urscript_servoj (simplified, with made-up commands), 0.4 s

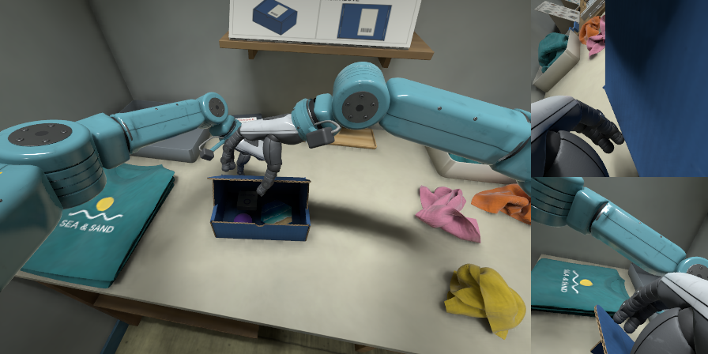R joints 90 33 -77 109 89 -50 30, 442 37 1029, -26 36 -90, 61 78 13, 64, tips 15 7 124, 21 86 125, 4 86 125. L joints 91 11 -99 48 124 -55 -65, 601 21 867, 4 0 -100, -3 100 0, 73, tips 15 -3 125, 21 -90 126, 4 -91 125. Torso joints 272. Base. Head 0 47. Camera 161 0 1327, 68 0 -73, 0 -100 0
right: servoj([1.5751, 0.5707, -1.3450, 1.9059, 1.5446, -0.8677, 0.5191])
right: rq_move(84)
right: set_thumb([0.015, 0.007, 0.124])
right: set_index([0.021, 0.086, 0.125])
right: set_middle([0.004, 0.086, 0.125])
left: servoj([1.5858, 0.1914, -1.7257, 0.8444, 2.1629, -0.9538, -1.1432])
left: rq_move(61)
left: set_thumb([0.015, -0.003, 0.125])
left: set_index([0.021, -0.090, 0.126])
left: set_middle([0.004, -0.091, 0.125])
set_torso([0.272])
set_base([0.000, 0.000, 0.0000])
set_head([-0.0011, 0.8214])

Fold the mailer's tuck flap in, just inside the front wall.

right: servoj([1.5927, 0.5492, -1.3842, 1.9088, 1.5897, -0.9070, 0.3908])
right: set_index([0.021, 0.087, 0.125])
right: set_middle([0.004, 0.087, 0.125])
left: servoj([1.5895, 0.2042, -1.7303, 0.8748, 2.1530, -0.9350, -1.1314])
left: rq_move(62)
set_base([0.000, 0.000, 0.0003])
